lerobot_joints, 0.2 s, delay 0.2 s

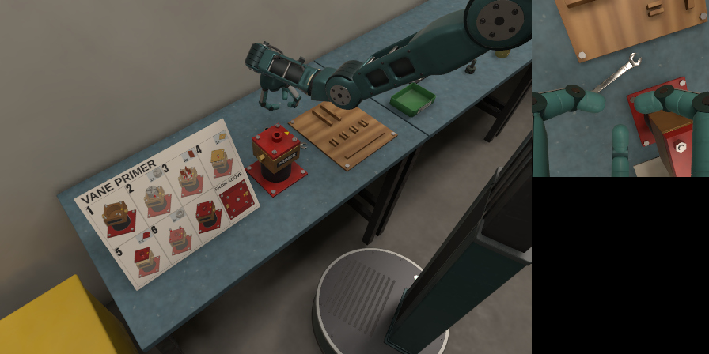R joints 4 37 55 -44 -83 -122, 547 -135 155, -24 -14 -96, -41 91 -3, 34, tips 0 -26 137, 21 12 136, -22 13 136. Torso joints 832. Base. Camera 96 670 950, 34 -52 -78, -85 -53 -2
{"j1.pos": 4.4, "j2.pos": 36.6, "j3.pos": 54.6, "j4.pos": -43.7, "j5.pos": -83.0, "j6.pos": -121.9, "grip.pos": 23, "thumb_x.pos": 0.0, "thumb_y.pos": -25.7, "thumb_z.pos": 136.6, "index_x.pos": 21.3, "index_y.pos": 12.3, "index_z.pos": 136.4, "middle_x.pos": -21.9, "middle_y.pos": 12.6, "middle_z.pos": 136.2, "t1.pos": 831.8, "forward.pos": 0.0, "left.pos": 0.0, "turn_left.pos": 0.0}

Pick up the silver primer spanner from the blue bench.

{"j1.pos": 6.6, "j2.pos": 38.5, "j3.pos": 50.5, "j4.pos": -43.1, "j5.pos": -88.7, "j6.pos": -106.3, "grip.pos": 23, "thumb_x.pos": 0.0, "thumb_y.pos": -25.1, "thumb_z.pos": 136.0, "index_x.pos": 21.5, "index_y.pos": 12.5, "index_z.pos": 136.3, "middle_x.pos": -22.2, "middle_y.pos": 12.7, "middle_z.pos": 136.1, "t1.pos": 831.8, "forward.pos": 0.0, "left.pos": 0.0, "turn_left.pos": 0.0}
